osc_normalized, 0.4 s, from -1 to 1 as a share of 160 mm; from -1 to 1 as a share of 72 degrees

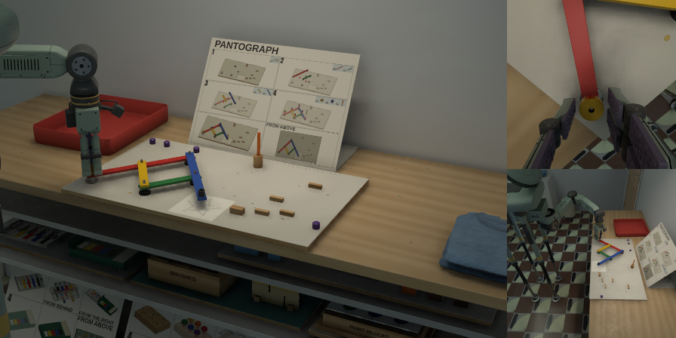R 635 9 58, 0 0 -100, -78 -63 0, 37. Base. Camera -768 -976 753, 85 35 -39, 38 -92 0

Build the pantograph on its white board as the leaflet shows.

[0.000, 0.002, -0.001, -0.006, 0.003, 0.699, 0.38, 0.000, 0.000, 0.000]
